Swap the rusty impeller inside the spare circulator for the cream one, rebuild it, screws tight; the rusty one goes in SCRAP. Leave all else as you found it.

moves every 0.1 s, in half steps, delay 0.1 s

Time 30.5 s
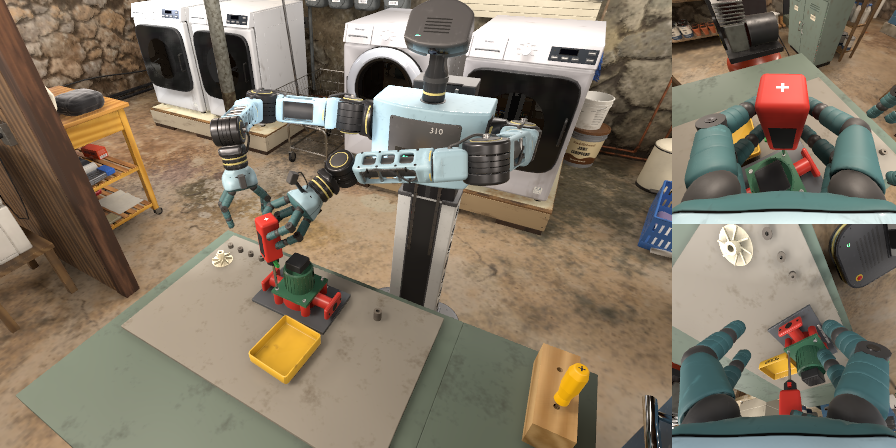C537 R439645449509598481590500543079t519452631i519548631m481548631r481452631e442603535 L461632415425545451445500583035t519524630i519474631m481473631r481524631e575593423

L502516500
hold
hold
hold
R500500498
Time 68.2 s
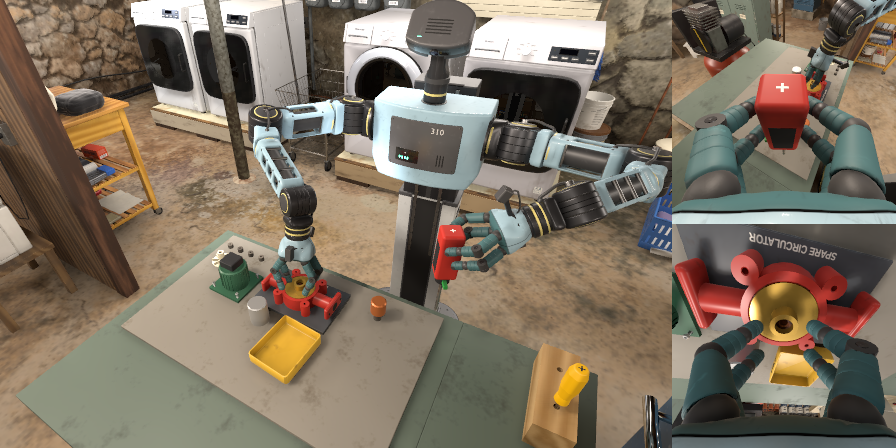C537 R472673414492597477595500468037t519475631i519528631m481528631r481472631e449603497 L552619384410544503503500600035t519524630i519473631m481474631r481524631e663603427

Rt500505500i500489500m500489500r500512500 Li499547472m499546472r499456473
Rt500501499i500498499m500498499r500502499 Li499547472m499546472r499456473
R500500502t500505497i500491496m500494497r500506497 Li499547472m499546472r499456473
Rt500511495i500483493m500487494r500512494 Li499547472m499546472r499456473
Rt500513495i500480492m500484493r500516493 Li499547472m499546472r499456473
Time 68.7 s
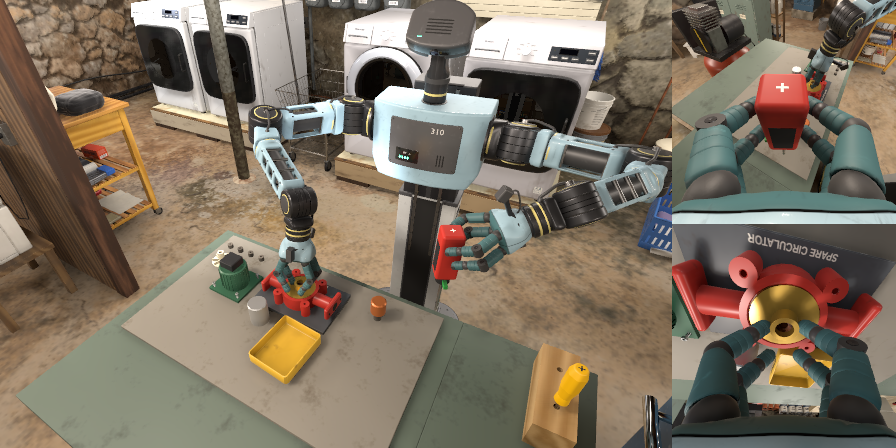C537 R472673414492597477595500468025t519480631i519521631m481517630r481482630e449603497 L552619384410544503503500600035t519524630i519473631m481474631r481524631e663603427

Rt500514495i500479492m500487494r500513494 Li499547472m499546472r499456473
Rm500493497r500507497 Li499547472m499546472r499456473
Li499547472m499546472r499456473
Rt500514496 Li499547472m499546472r499456473
Li499547472m499546472r499456473
R500494502 Li499547472m499546472r499456473
R500478502 Li499547472m499546472r499456473
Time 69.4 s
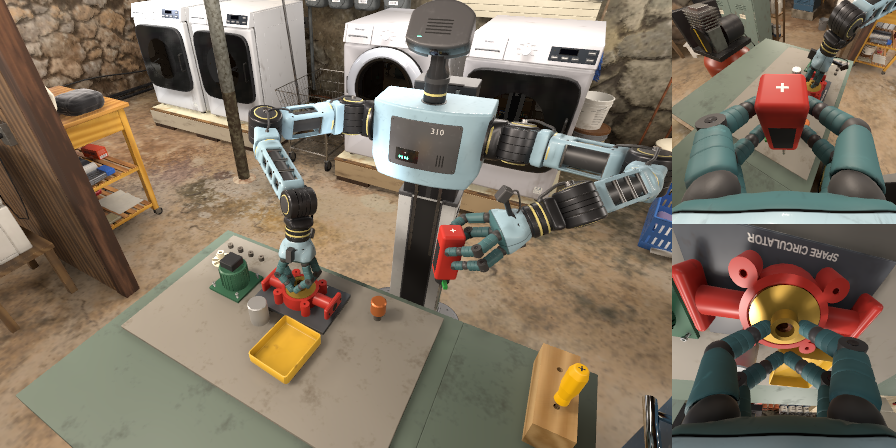C537 R472673414492597477595500468023t519481630i519521631m481506626r481493626e449603497 L552619384410544503503500600035t519524630i519473631m481474631r481524631e663603427

R504458499
R524452485500498500500
R545456469500494500500
R572472448500492500500
R591484432500490500500e558496418
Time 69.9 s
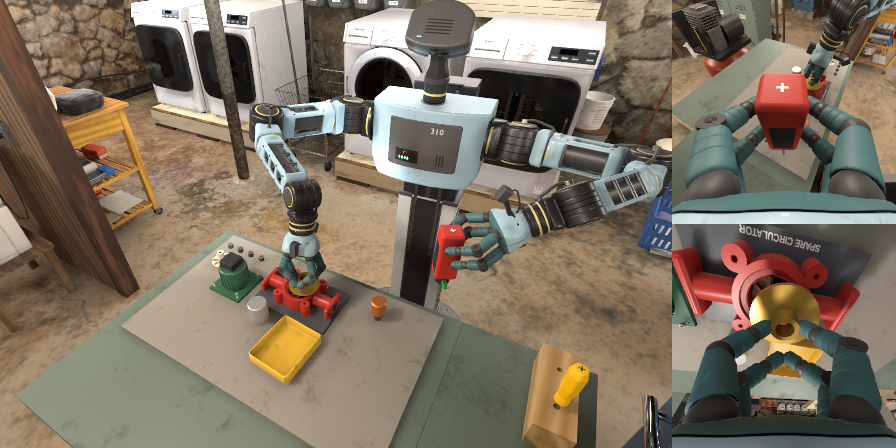C537 R476666410493597477595500470023t519481631i519521631m481506626r481493626e451601495 L552619384410544503503500600035t519524630i519473631m481474631r481524631e663603427

R604496424500490500500e573500409
R608502421498488500500e583502410
R608510423498488500500
R602520426498488498500
R583546442498490498500
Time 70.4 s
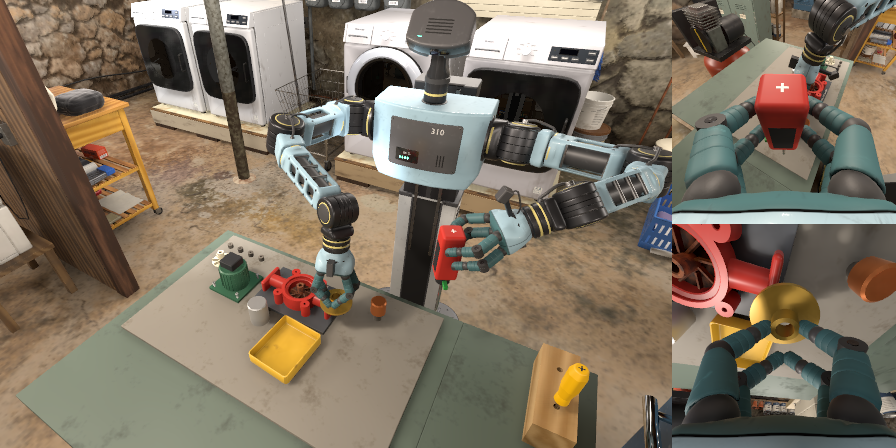C537 R499667392495597477598500478023t519482631i519521631m481506626r481493626e469602474 L552619384410544503503500600035t519524630i519473631m481474631r481524631e663603427

R558570459
R531578480
R513570494
R504552501
R501534504
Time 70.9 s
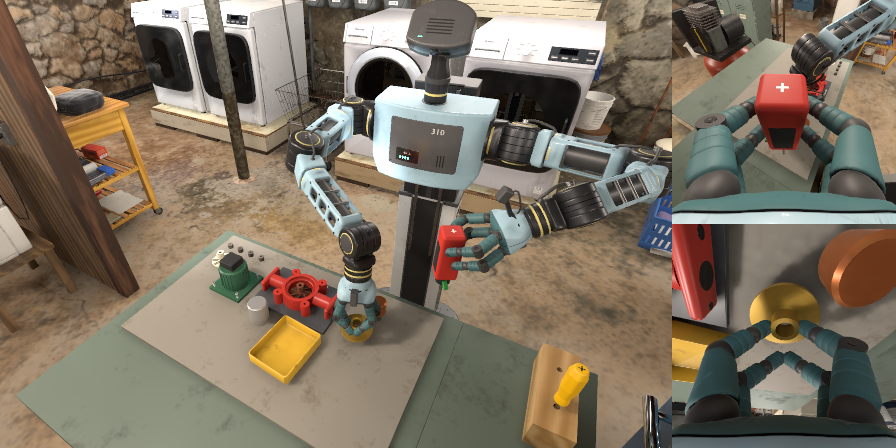C537 R507681386496597477598499481023t519482631i519521631m481506626r481493626e478610468 L552619384410544503503500600035t519524630i519473631m481474631r481524631e663603427

hold
hold
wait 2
Rt500510497i500483495m500497499r500504499
R498494502t500503499i500494499m500499500r500501500
R499478504t500499500i500501500m500501500r500499500
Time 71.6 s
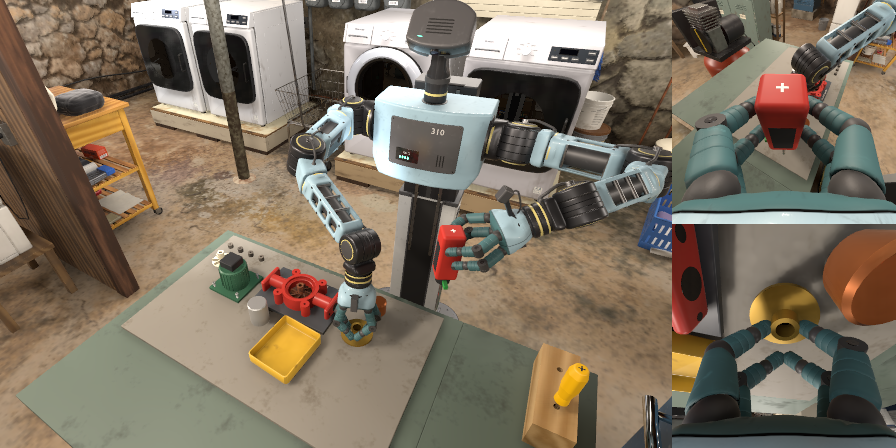C537 R507683386496597476598499481024t519481631i519522631m481506626r481493626e478611468 L552619384410544503503500600035t519524630i519473631m481474631r481524631e663603427

R497458505t500497500i500503500m500503500r500497500
R492438510498500500500t500495500i500504499m500505500r500495500
R481430520496502501500t500493500i500506500m500513503r500487503
R456440539492504503500i500503500m500515504r500486504
R433454557489508504500m500513503r500487503
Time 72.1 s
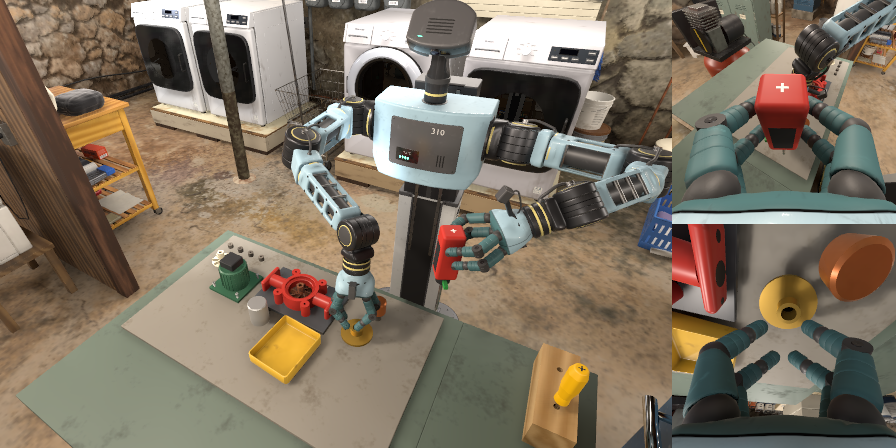C537 R505673389495596474598500480037t519474631i519527631m481517629r481482629e473605471 L552619384410544503503500600035t519524630i519473631m481474631r481524631e663603427

R414472573484510503500m500509502r500492502
R407484580482510503500r500495501
R404490585482510503500m500503501r500497501
R403492583483510505500
R409494580485512505500e435494599
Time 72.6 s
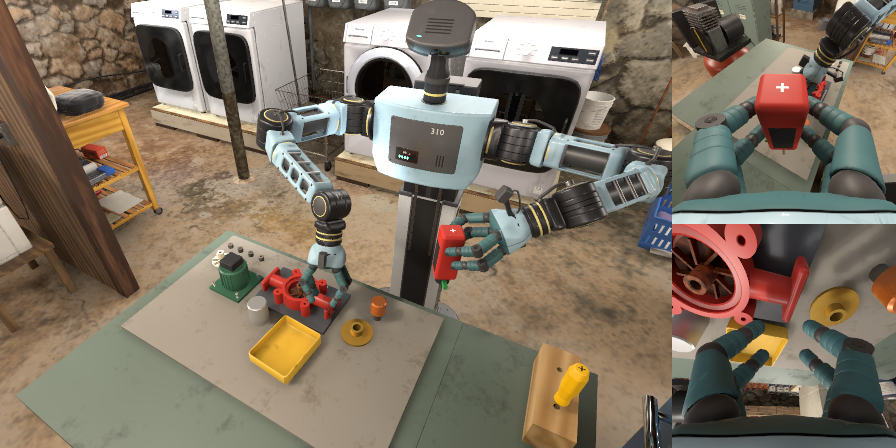C537 R486668404490592462596500473038t519473631i519527631m481526631r481474631e454601490 L552619384410544503503500600035t519524630i519473631m481474631r481524631e663603427

R416498572485510505500e448498593
R434506559488508502500e463500576
R455516543e477508551
R476514525496504501500
hold
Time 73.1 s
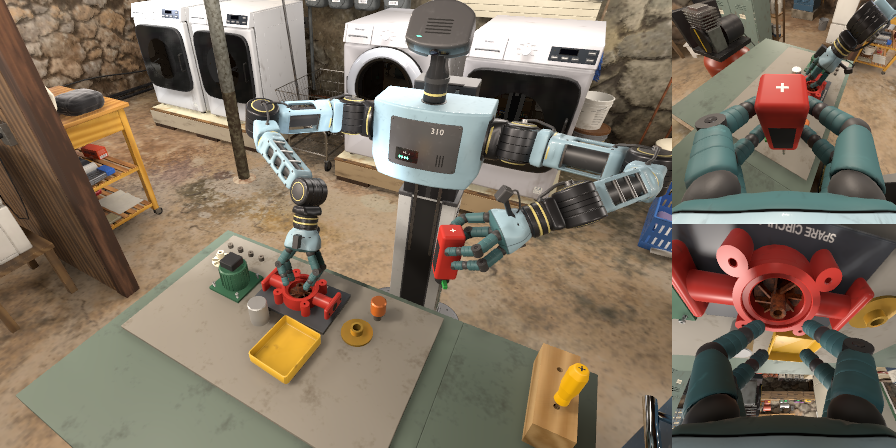C537 R473669414486588455595499468038t519473631i519527631m481526631r481474631e446601505 L552619384410544503503500600035t519524630i519473631m481474631r481524631e663603427

hold
hold
hold
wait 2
R498508502500498500500t500504500i500495500m500496500r500505500
R500516500
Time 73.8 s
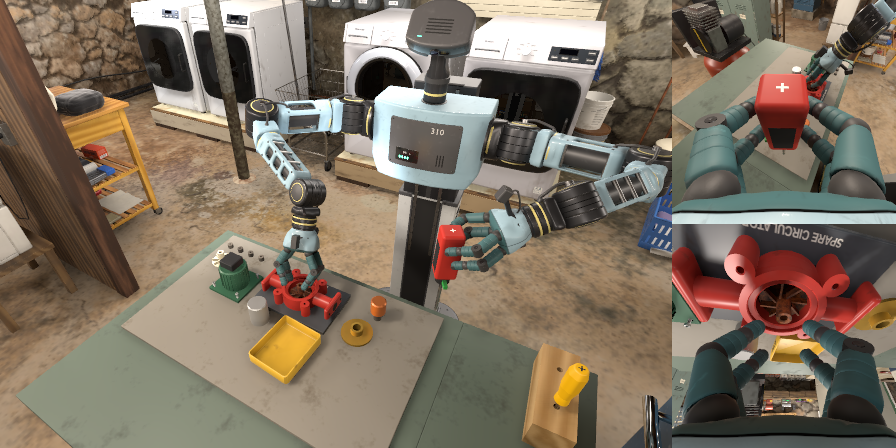C537 R472670415485588455595499468038t519473631i519527631m481526631r481474631e446601505 L552619384410544503503500600035t519524630i519473631m481474631r481524631e663603427

R500522500502498502500t500504500i500495500m500496500
R500522502t500504500i500495500m500496500r500505500
R500518502t500504500i500495500m500496500
R500512502t500504500i500495500m500496500r500504500
Rt500504500i500495500m500496500r500505500
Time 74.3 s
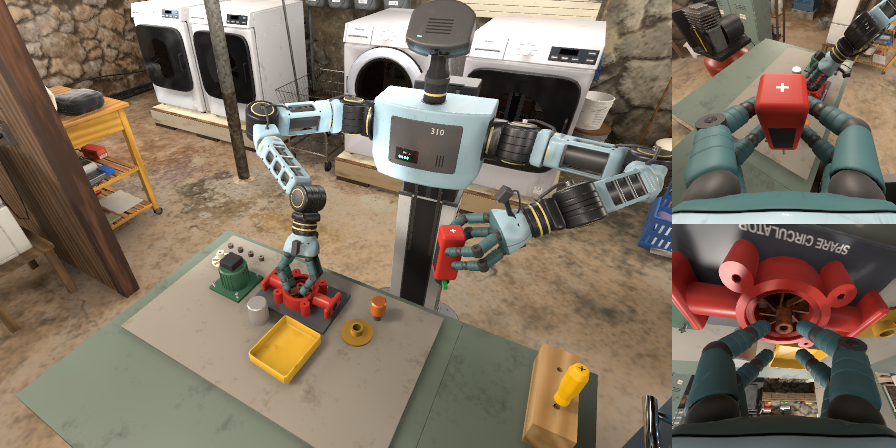C537 R472674414485589456595500469024t519479631i519520631m481521631r481480631e446603504 L552619384410544503503500600035t519524630i519473631m481474631r481524631e663603427

R499502504t500504500i500495500m500496500
Rt500504500i500495500m500496500r500504500
Rt500504500i500495500m500496500r500504500
Rt500499500i500501500m500496500r500504500
Ri500500499m500496500r500504500
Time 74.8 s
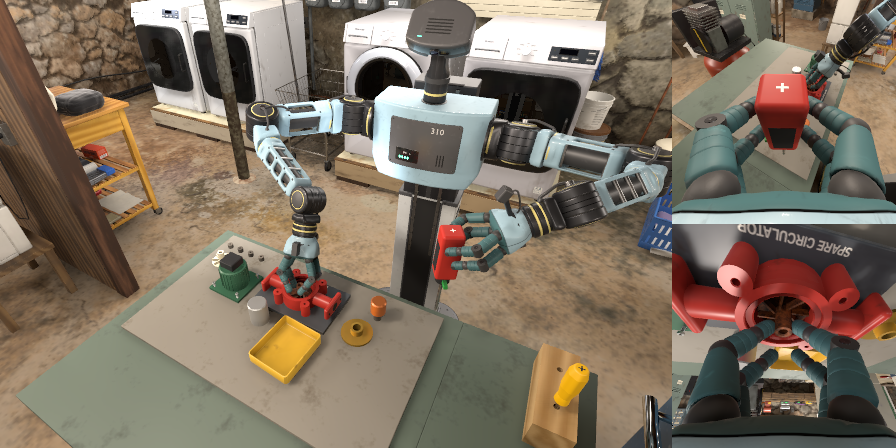C537 R472675414485589456595500469014t519484631i519515632m481515631r481486631e446603504 L552619384410544503503500600035t519524630i519473631m481474631r481524631e663603427

R500500502m500496500r500504500
Rm500496500r500504500
Rm500496500r500504500
Rm500496500r500504500
Ri500501500m500496500r500504500
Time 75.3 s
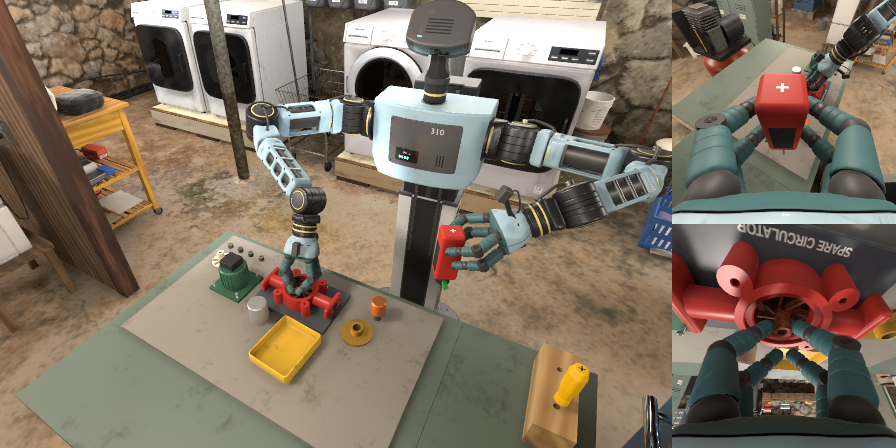C537 R472675414485589456595500469016t519483631i519515631m481509631r481492631e446603504 L552619384410544503503500600035t519524630i519473631m481474631r481524631e663603427

Rm500496500
Rt500505498i500492497m500493496r500508496
R500494502t500511496i500483493m500485492r500516491
R500478502t500515494i500478490m500479488r500522487
R500456502
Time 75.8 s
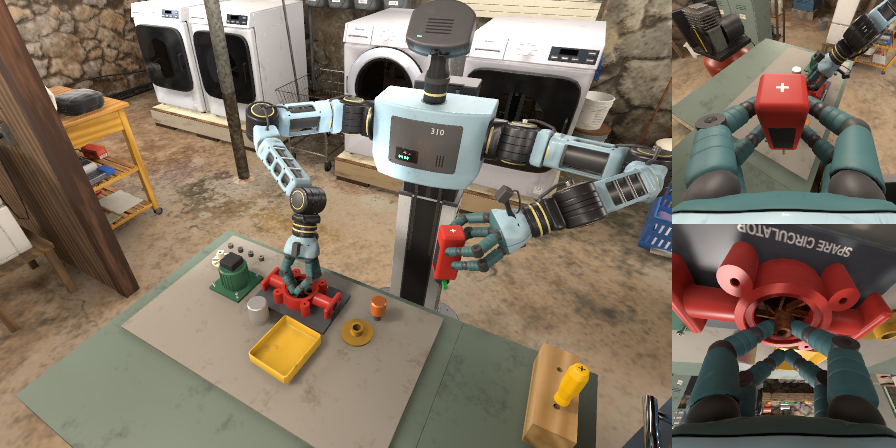C537 R472674414485589456595500469011t519485630i519513630m481506630r481495630e446603504 L552619384410544503503500600035t519524630i519473631m481474631r481524631e663603427

R500440498r500520488
R497434486
R495452452500498500500e518480464
R491472416498496500500e531490435
R488492388e543502415
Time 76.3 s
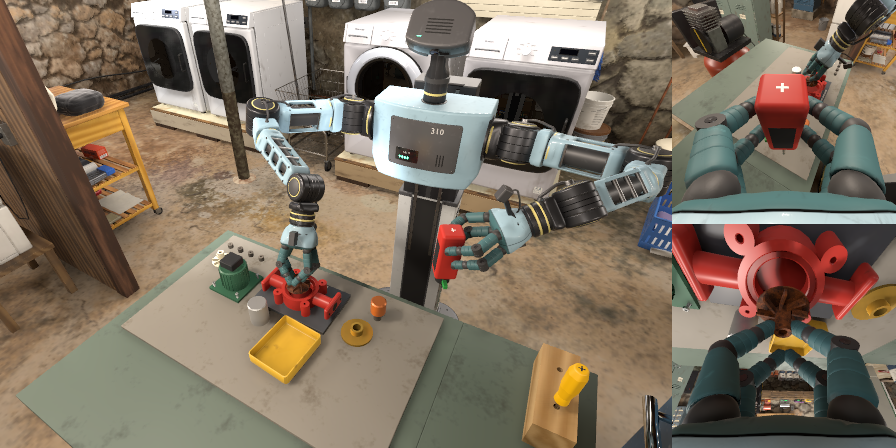C537 R471664408486589456595500470011t519486630i519513630m481506630r481495630e448599500 L552618384410544503503500600035t519524630i519473631m481474631r481524631e663603427

R485500377498496500500e554514405
R485506377498494500500e560522408
R487510386
R490522414
R494530446496498501500
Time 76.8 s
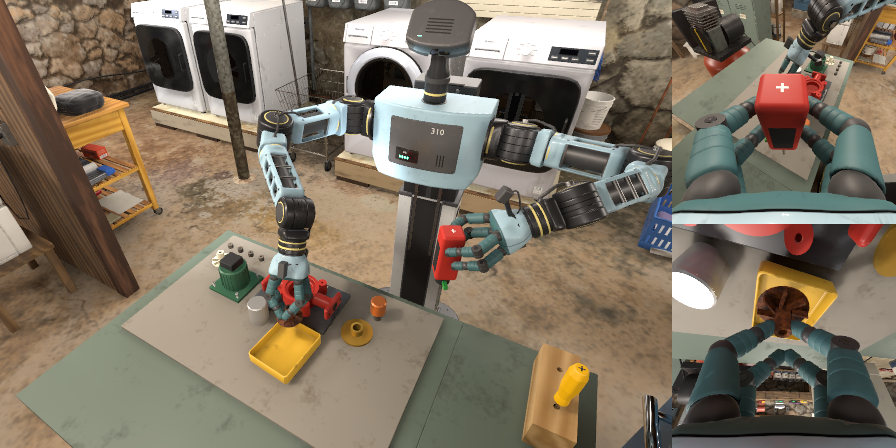C537 R469666383488589456596500473011t519486630i519513630m481506630r481495630e460603482 L552619384410544503503500600035t519524630i519473631m481474631r481524631e664603427

R497526474
hold
hold
hold
hold
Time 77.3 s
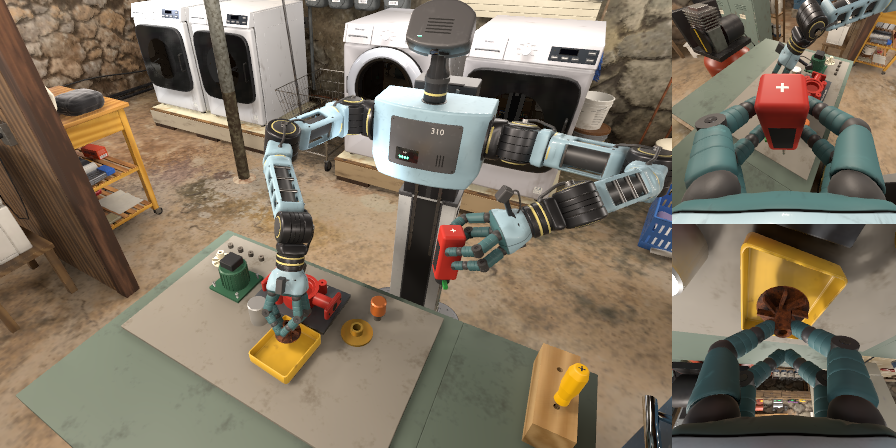C537 R468669379487588455596500473011t519486630i519513630m481506630r481495630e463606479 L552619384410544503503500600035t519524630i519473631m481474631r481524631e664603427

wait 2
R499516504
R499534504
R501546504
R501546504
R501538504
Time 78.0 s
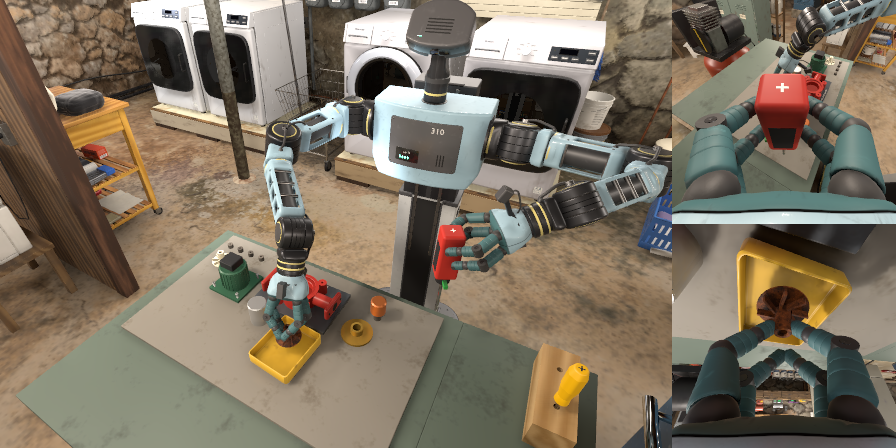C537 R468675379487588455596500473011t519486630i519513630m481506630r481495630e463609478 L552619384410544503503500600035t519524630i519473631m481474631r481524631e664603427

R499526504
R499514504
hold
hold
hold
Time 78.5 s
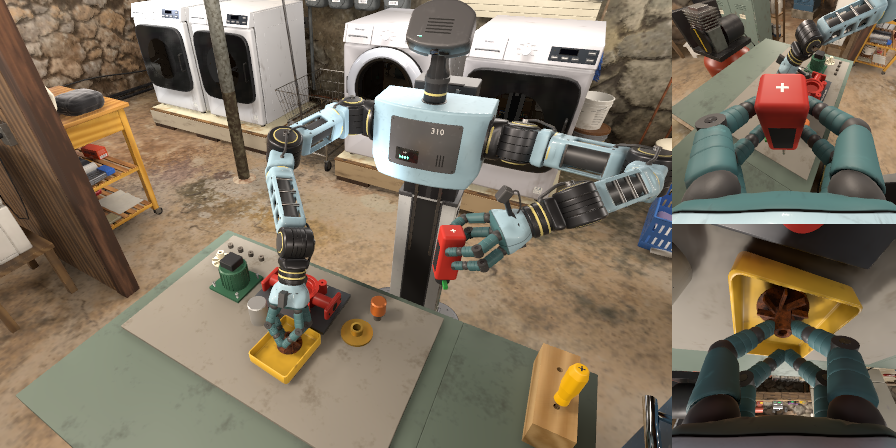C537 R468679379487588455596500473011t519486630i519513630m481506630r481495630e464611478 L552619384410544503503500600035t519524630i519473631m481474631r481524631e664603427

R500496502t500509497i500484494m500485492r500515492
R499492504t500503499i500495498m500495498r500505498
R499474504t500499500i500501500m500501500r500499500
R494454511t500497500i500503500m500503500r500497500
R478442533500506500500t500495500i500504500m500505500r500495500
R458442557500514500500t500485500i500514500m500518500r500481500
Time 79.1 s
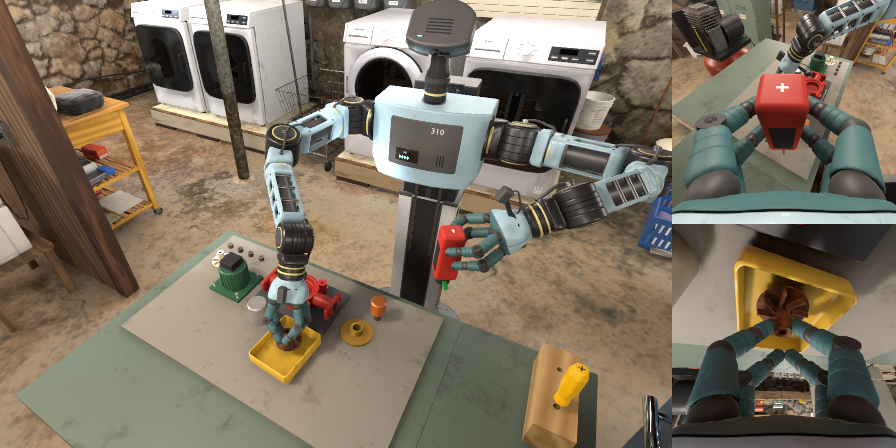C537 R467674381487588455596500472018t519482630i519516630m481509631r481492631e462608480 L552619384410544503503500600035t519524630i519473631m481474631r481524631e664603427

R438448581500520500500t500489500i500511500r500481500
R424454597502524500500t500495501m500513500
R418458607502526500500r500493500e444466592
R416462609502528500500m500503500
R417464611502528500500
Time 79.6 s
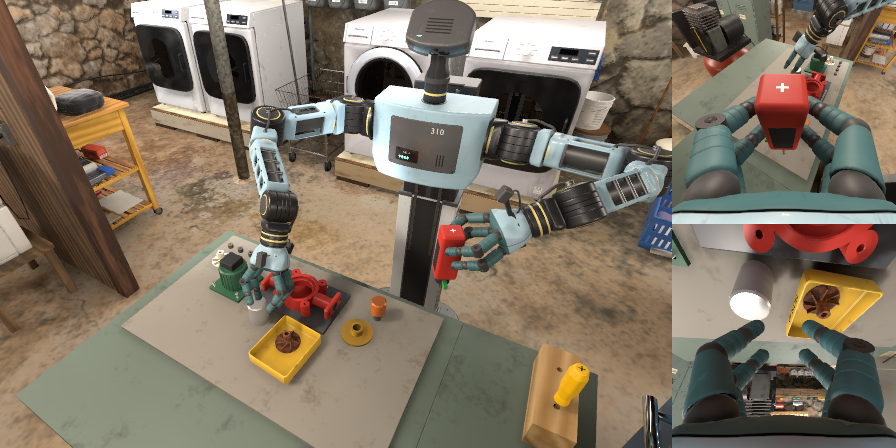C537 R452664399479588457590500457038t519473631i519527631m481526631r481474631e450601497 L552619384410544503503500600035t519524630i519473631m481474631r481524631e664603427

R416468609502528498500
R415474611502528500500
R413484612502530500500
R413492614502530500500
R413496614502530500500
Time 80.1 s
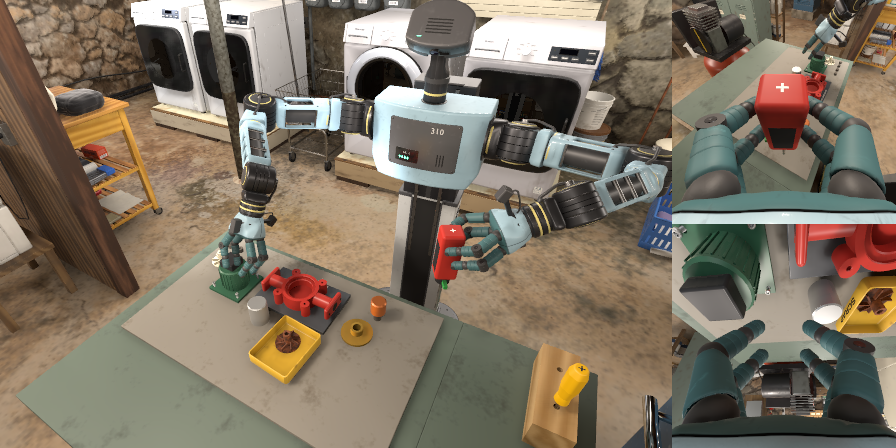C537 R434659422471588462580500440038t519473631i519527631m481527631r481473631e443601519 L552619384410544503503500600035t519524630i519473631m481474631r481524631e663603427

R413498614502528500500
R413502614500528500500 Lt499470486i501547472m501546473r501456473
R415510611500528500500 Li501547472m501546473r501456473
R418524607502528500500 Li501547472m501546472r501456473
R431550590502524500500 Li501546472m501546472r501456473
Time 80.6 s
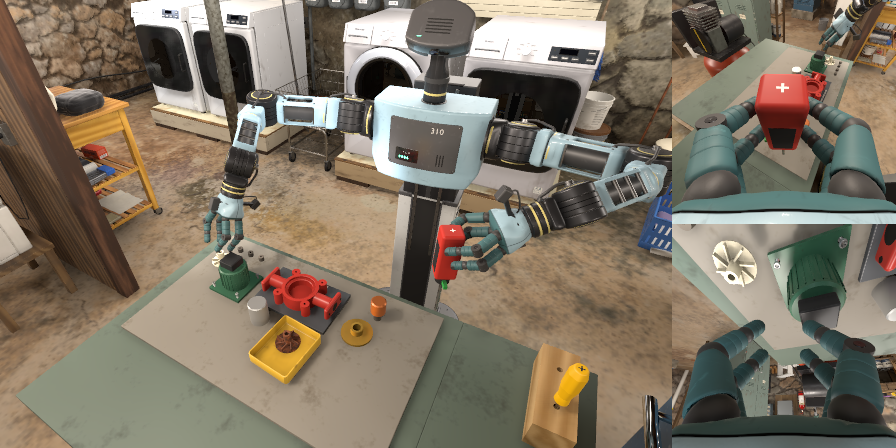C537 R416660444465588468566499425038t519473631i519527631m481527631r481473631e442605538 L552619384410544503503500600035t518524630i519473631m481473631r481524631e663603427

R446572573502520500500 Li501546472m501546472r501456473
R464578547 Li501546472m501546472r501456473
R481570528 Li501546472m501546472r501456473
R492546514500504502500
hold
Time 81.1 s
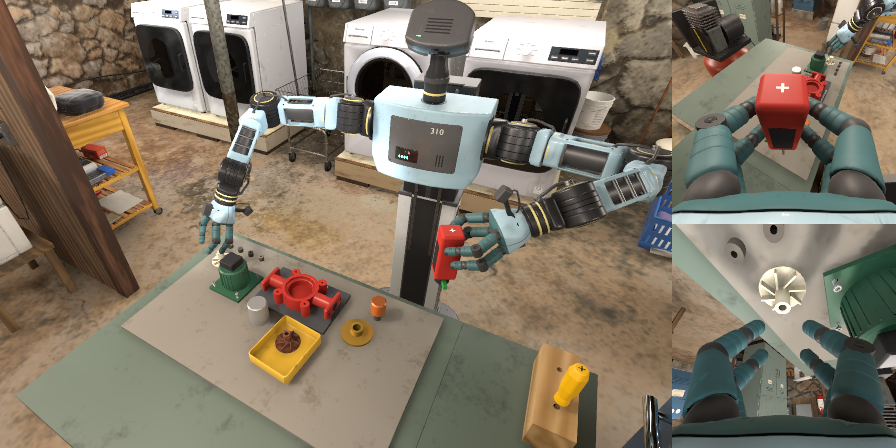C537 R408674454462588472559500419038t519473631i519527631m481527631r481473631e443609543 L552619384411545503503500600035t518524630i519473631m481473631r481524631e663603427

hold
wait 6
R502498502
hold
hold
R504508501500498500500t500505500i500496501m500495500r500505500e499494494
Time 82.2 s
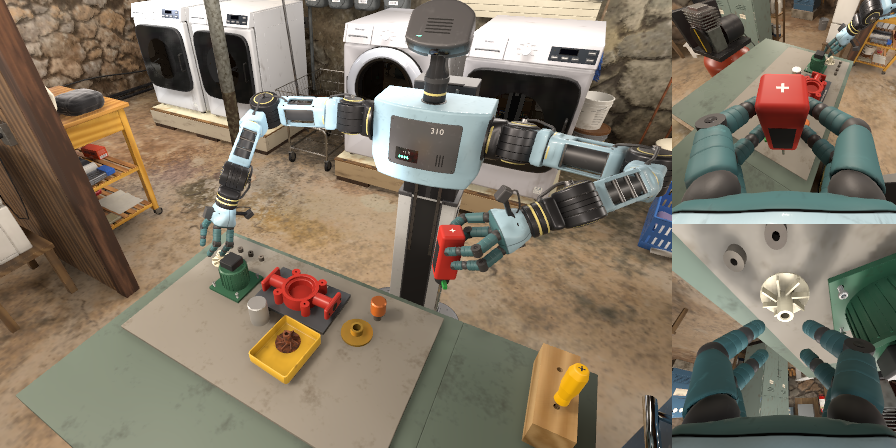C537 R408675454462588473559500419038t519473631i519527631m481527631r481473631e443609543 L552619384410544503503500600035t518524630i519473631m481473631r481524631e663603427

R506516501498498498500
R506522501t500505500i500496500m500495500r500505500
R504522501t500505500i500495500m500495500r500505500
R504518501t500505500i500495500m500495500r500505500
R502512502t500505500i500495500m500495500r500505500
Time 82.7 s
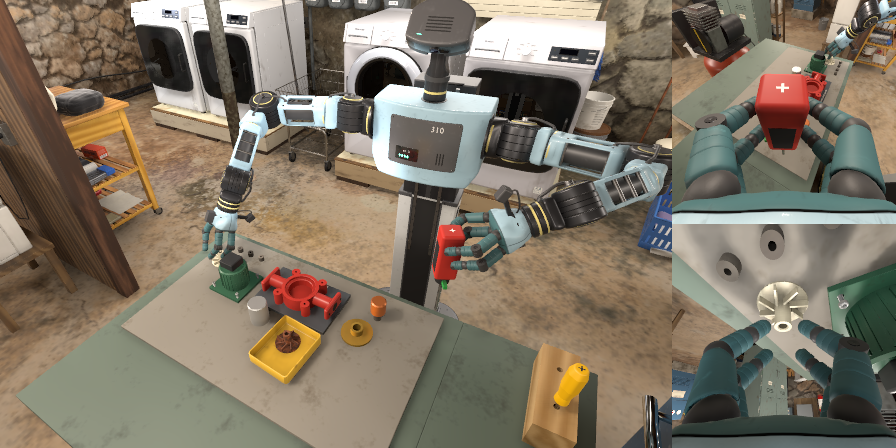C537 R409679454463588472559499420024t519481631i519521631m481520631r481481631e443609542 L552619384410544503503500600035t518524630i519473631m481473631r481524631e663602427

Rt500505500i500495500m500495500r500505500
Rt500505500i500495500m500495500r500505500
Rt500506500i500495500m500495500r500505500
Rt499500500i500499500m500495500r500505500
Ri500500499m500495500r500505500
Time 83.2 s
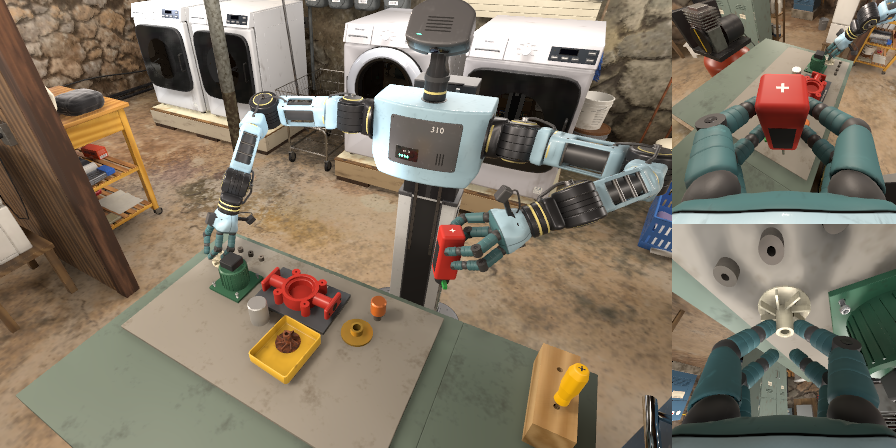C537 R409680454463588472559499420015t519486632i519517632m481513631r481487631e443609542 L552619384410544503503500600035t518524630i519473631m481473631r481524631e663602427

Rt500500499m500495500r500505500
Rm500495500r500505500
Rm500495500r500505500
Rt500503499i500496499m500497499r500503499
Rt500508497i500488496m500490495r500510495
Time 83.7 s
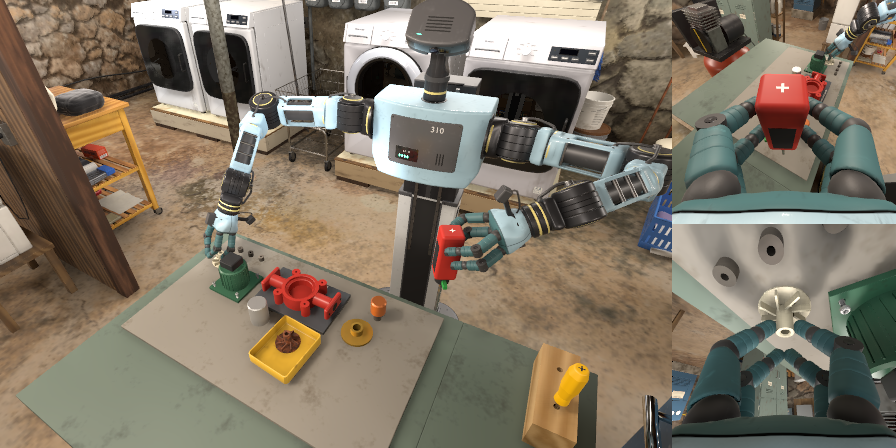C537 R409680454463588472559499420016t519485631i519517631m481507631r481493631e443609542 L552619384410545503503500600035t518524630i519473631m481473631r481524631e663602427

Rt500513494i500480491m500482489r500518489
Rt500515494i500478490m500480488r500520488
Rt500514494
R503496504
R503478504
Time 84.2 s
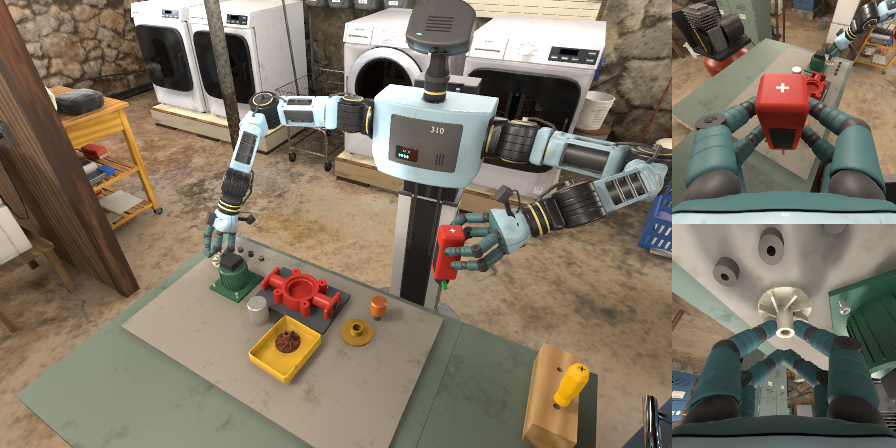C537 R409680454463588472559499420011t519488630i519515630m481505630r481495630e443609542 L552619384410544503503500600035t518524630i519473631m481473631r481524631e663602427

R504454501
R509428496500498500500
R521408490500494500500
R533394482500490500500
R548390473500486500500
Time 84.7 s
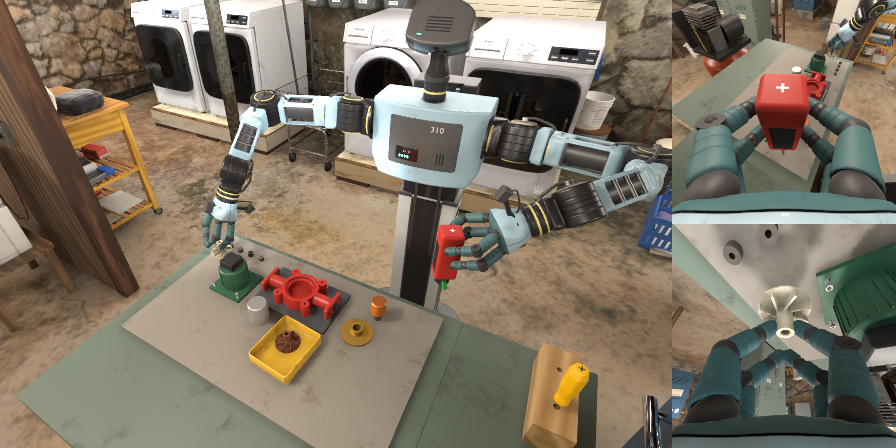C537 R411668453463588471561499421011t519488630i519515630m481505630r481495630e443608544 L552619384410544503503500600035t518524630i519473631m481473631r481524631e663602427

R568406461502480500500
R588430447500476502500e495474462
R603460438500472502500e495472448
R612480435500470500500
R614492434500468500500
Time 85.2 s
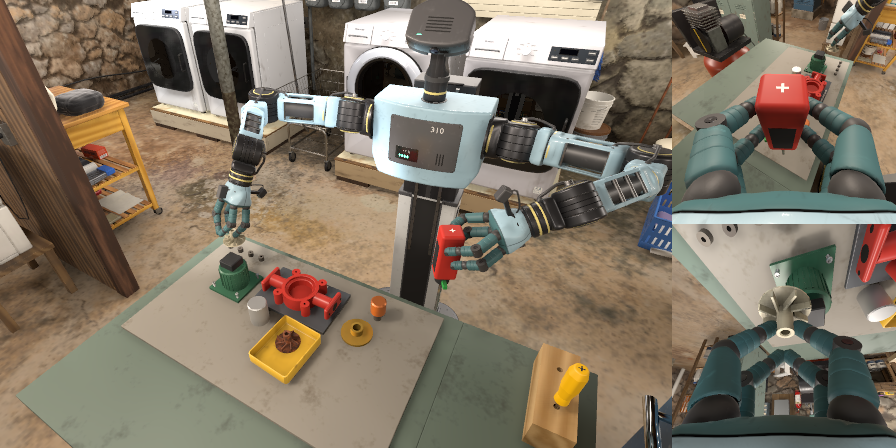C537 R429652441468588465574500433011t519488630i519515630m481505630r481495630e442603537 L552619384410545503503500600035t518524630i519473631m481473631r481524631e663603427

R616498432500466498500
R616510432500466498500
R616520434500468498500e505482418
R614532434500468500500e509486415
R610540435500468500500e514490410
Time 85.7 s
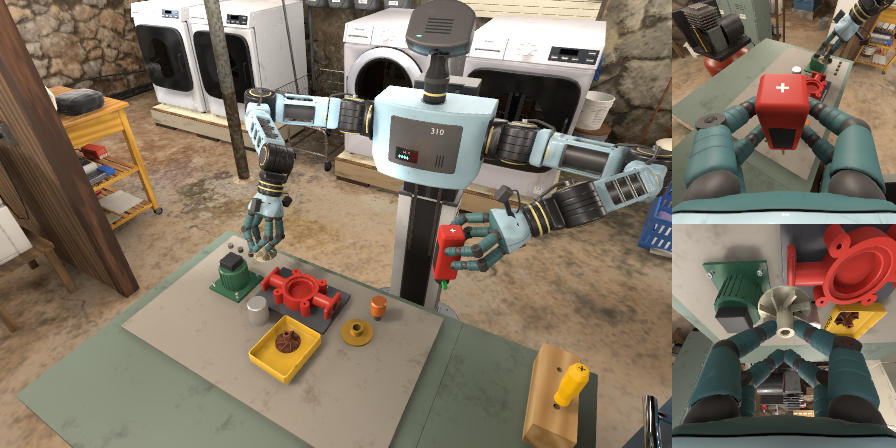C537 R453655426477588459587500451011t519488630i519515630m481505630r481495630e442599522 L552619384411545503503500600035t518524630i519473631m481473631r481524631e663603427

R605544438500470498500
R595544444498472498500
R574546460498478498500
R548544475498486498500
R524532489
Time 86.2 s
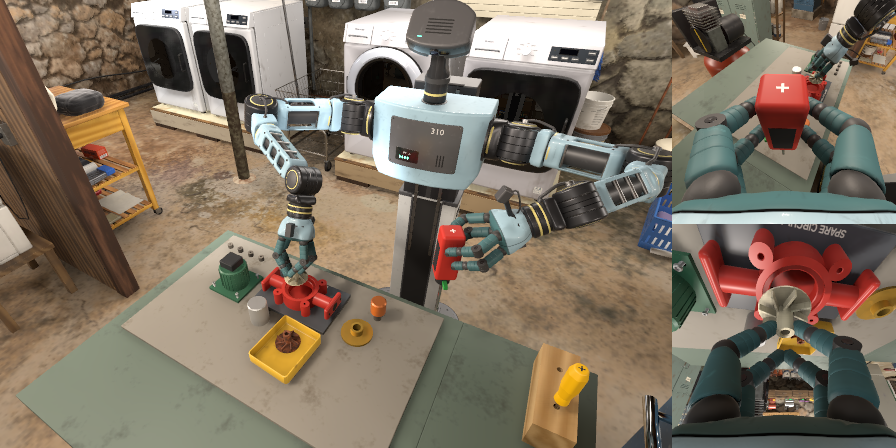C537 R471663416484588456594500467011t519488630i519515630m481505630r481495630e445599508 L552619384410544503503500600035t518524630i519473631m481473631r481524631e663603427

hold
hold
hold
R500500502
hold
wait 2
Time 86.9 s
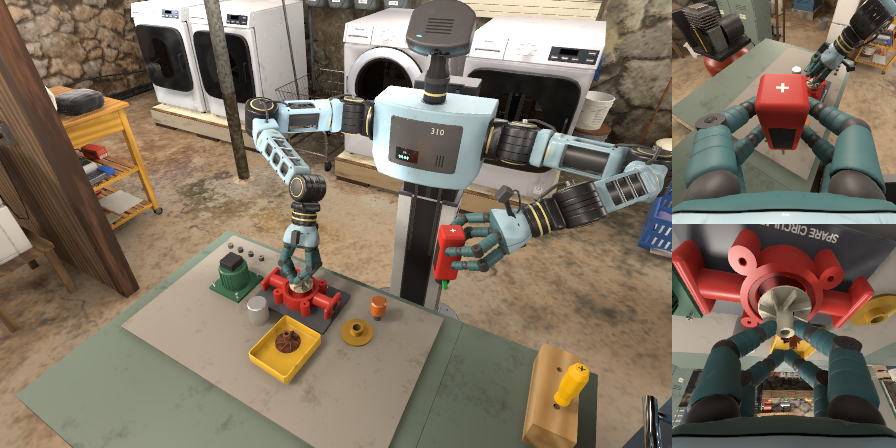C537 R473667415486588455595500469011t519488630i519515630m481505630r481495630e446601506 L552619384410544503503500600035t518524630i519473631m481473631r481524631e663603427

hold
R499498504
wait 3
R496506503
R492514501
R494520501
R496520501
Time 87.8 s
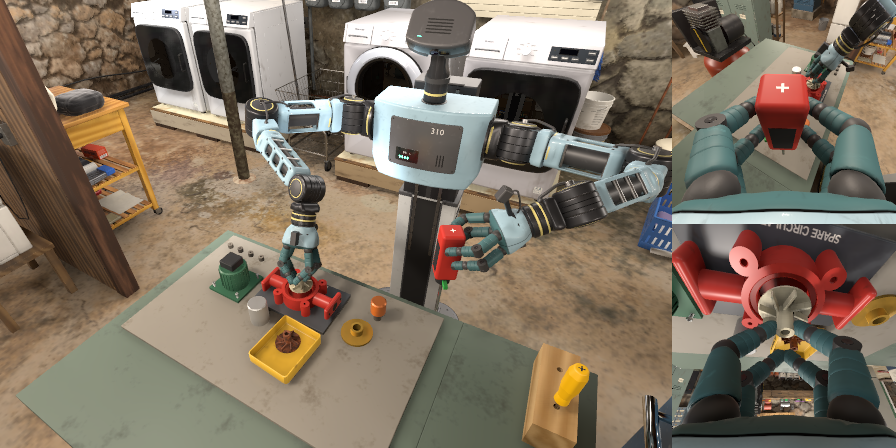C537 R472668415486588455595500469011t519488630i519515630m481505630r481495630e446602506 L552619384410544503503500600035t518524630i519473631m481473631r481524631e663603427

R498516502
R500512502
R501508504
hold
hold
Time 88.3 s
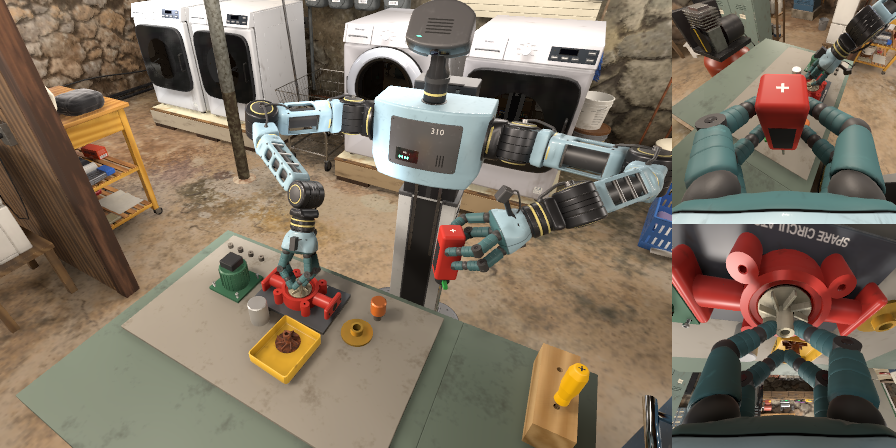C537 R472671414486588455595500469011t519488630i519515630m481505630r481495630e446603505 L552619384410544503503500600035t518524630i519473631m481473631r481524631e663603427

R500498502
hold
Rt500513495i501478490
R500504502
R501518504e501500496
R501524504
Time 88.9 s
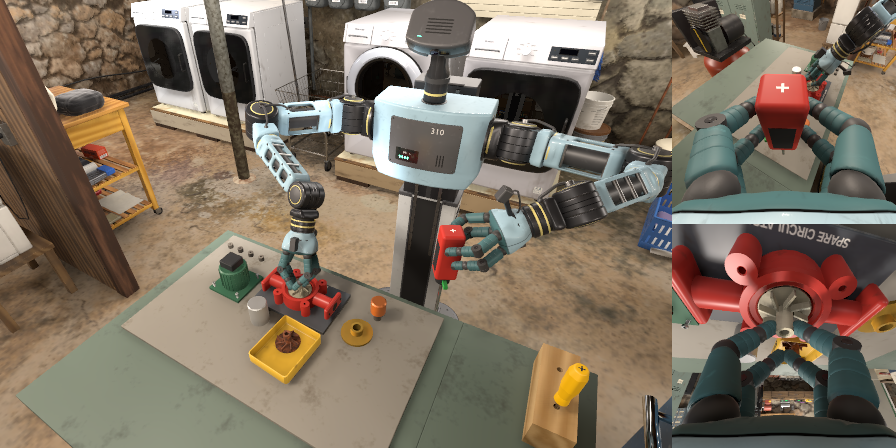C537 R472672414486588455595500469011t519487631i519515630m481505630r481495630e446603505 L552619384410544503503500600035t518524630i519473631m481473631r481524631e663603427

R498522502
R498514502
hold
R501502504
hold
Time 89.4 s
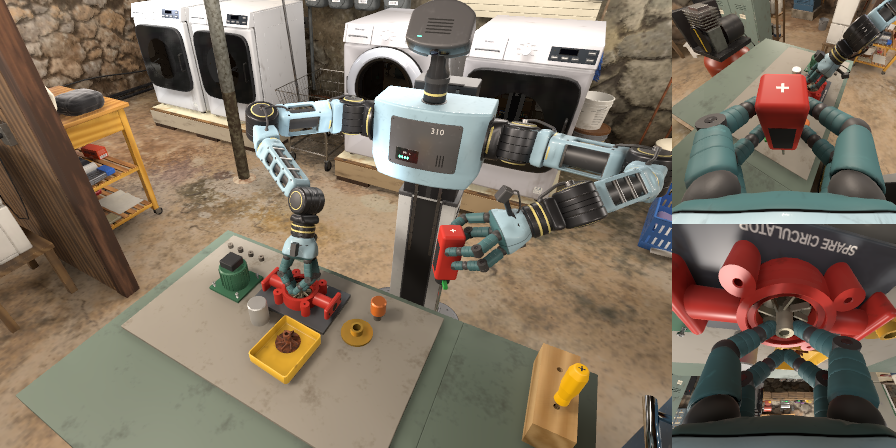C537 R471675414486588455595500469011t519487631i519514630m481505630r481495630e446604504 L552619384410544503503500600035t518524630i519473631m481473631r481524631e663603427

hold
R500498502t500510496i501484493m500486492r500515492
R500494502t500504499i500494498m500495498r500505498
R502474502t500499500i500501500m500501500r500499500
R509456496500498500500t500497500i500503500m500503500r500497500
R534456475506496499500t500495500i500505500m500505500r500495500
R565468454512492498500t500483499i500518500m500520500r500479500
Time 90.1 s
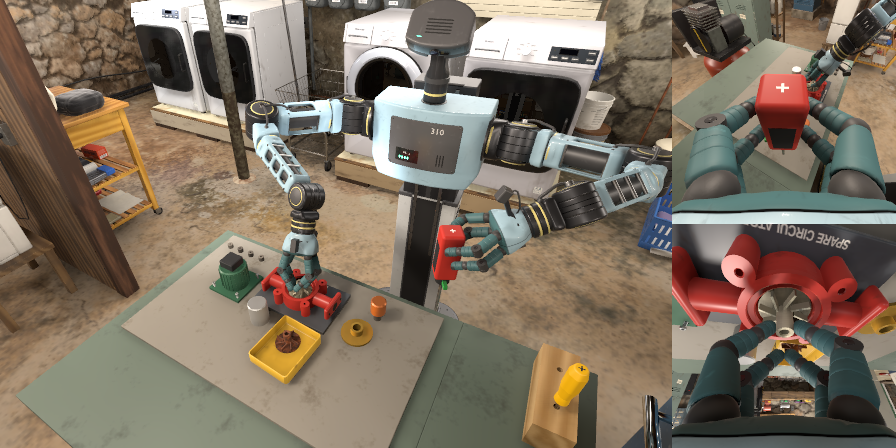C537 R473670413486589456595500469018t518484631i519518630m481509630r481492630e447602503 L552619384410544503503500600035t518524630i519473631m481473631r481524631e663603427

R589484433518490497500t500485500i500515501m500521501r500479501e558490394
R605494420520490496500t500491500i500508500e576494382
R612500414520488496500i500501500r500492500e592502379
R615506416519488494500
R610516421519488494500
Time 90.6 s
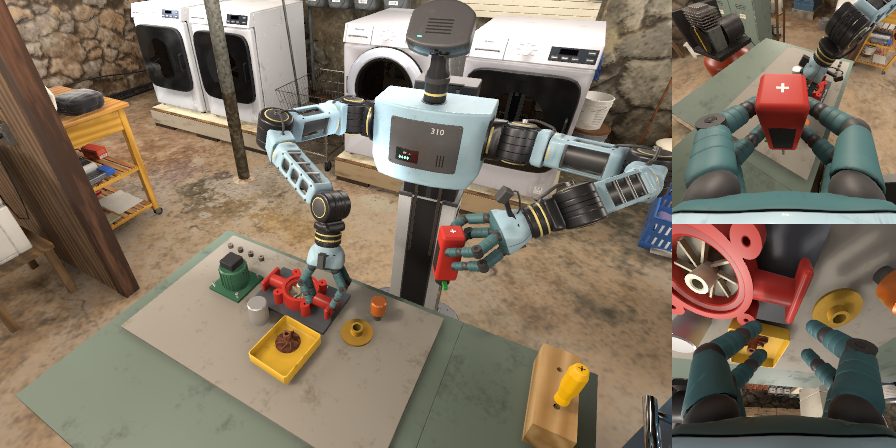C537 R494669397491595469597501477044t518470631i519530631m481529631r481471631e462601480 L552619384410544503503500600035t518524630i519473631m481473631r481524631e663603427

R597530431515490495500m500501500
R570544450511492496500
R542550472
R516538489
R504522499
